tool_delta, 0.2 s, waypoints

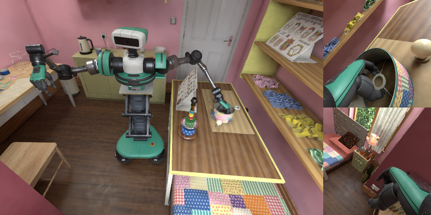R -597 496 719, 17 99 1, 12 -1 -99, 39, tips 15 10 125, 15 83 126, 6 44 74, -10 40 66, -21 39 59. L 562 889 998, 0 100 0, -89 0 46, 45, tips 15 -16 124, 23 -76 125, 6 -76 126, -10 -41 66, -22 -39 59. Base. Camera 1705, 2 64 77, 100 -3 0

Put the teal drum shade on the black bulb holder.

R500500500500500500501t500500500i500501500m500500500r500500500l501500500 L500500500500500500485t501491498i500502499m500504498r500500497l501500498 B500500500
